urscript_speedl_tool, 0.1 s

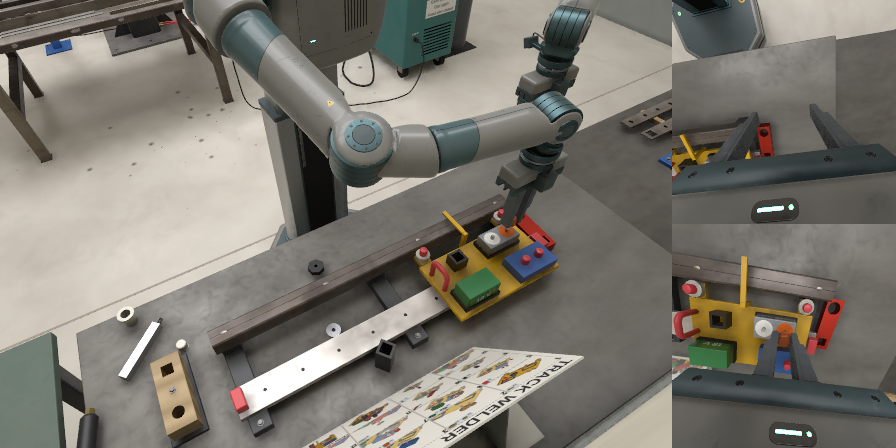R 348 699 605, -1 100 0, 88 1 48, 20. L 443 657 844, 0 100 0, 88 0 47, 90. Base. Camera 835, -4 76 65, 100 5 0

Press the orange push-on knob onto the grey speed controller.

speedl(in_tool([-0.003, 0.000, 0.007, 0.00, 0.00, 0.00]), a=5) # right
rq_move(255) # right
speedl(in_tool([0.000, -0.004, -0.001, 0.00, 0.00, 0.00]), a=5) # left
rq_move(76) # left
set_base([0.000, 0.000, 0.00])
